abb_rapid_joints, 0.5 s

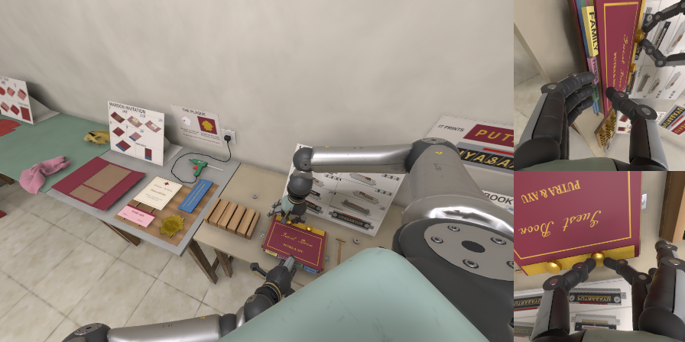R joints 64 65 -87 117 -76 -19 104, 396 -320 86, 1 0 -100, 82 57 0, 10, tips 0 -14 143, 23 85 142, 0 13 145, -23 86 142. L joints 34 12 -112 108 27 -48 -147, 258 -231 67, 37 -72 -58, 26 -52 81, 16, tips 0 18 144, 23 -16 147, 0 -16 147, -23 -16 146. Torso joints 828. Base. Head -26 46. Camera 125 -36 756, 62 -30 -72, -44 -90 0
T_ROB_R: MoveAbsJ [63.7,65.0,-86.7,116.9,-75.9,-19.3,104.2], vmax, fine, tool0;
T_ROB_R: g_MoveTo 10.0;
T_ROB_R: Set_thumb [0.0,-14.2,143.0];
T_ROB_R: Set_index [23.0,85.3,141.6];
T_ROB_R: Set_middle [0.0,13.4,144.7];
T_ROB_R: Set_ring [-23.0,85.5,141.5];
T_ROB_L: MoveAbsJ [34.2,11.7,-112.4,107.8,27.4,-48.3,-146.9], vmax, fine, tool0;
T_ROB_L: g_MoveTo 16.2;
T_ROB_L: Set_thumb [0.0,17.8,144.4];
T_ROB_L: Set_index [23.0,-15.9,146.7];
T_ROB_L: Set_middle [0.0,-16.1,146.5];
T_ROB_L: Set_ring [-23.0,-15.9,146.3];
Set_torso [828.2];
Set_base [0.0,0.0,0.0];
Set_head [-26.0,46.2];

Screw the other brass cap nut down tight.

T_ROB_R: MoveAbsJ [61.7,64.8,-84.6,116.6,-76.7,-19.9,147.9], vmax, fine, tool0;
T_ROB_R: g_MoveTo 13.2;
T_ROB_R: Set_thumb [0.0,-16.3,144.0];
T_ROB_R: Set_index [23.0,93.6,136.3];
T_ROB_R: Set_middle [0.0,13.9,145.8];
T_ROB_R: Set_ring [-23.0,93.6,136.7];
T_ROB_L: MoveAbsJ [34.3,11.7,-112.3,107.7,27.2,-48.1,-146.8], vmax, fine, tool0;
T_ROB_L: g_MoveTo 16.5;
T_ROB_L: Set_thumb [0.0,18.7,144.3];
T_ROB_L: Set_index [23.0,-10.4,144.4];
T_ROB_L: Set_middle [0.0,-16.7,146.4];
T_ROB_L: Set_ring [-23.0,-16.0,146.1];
Set_base [-0.1,-0.1,0.0];
Set_head [-25.9,46.3];
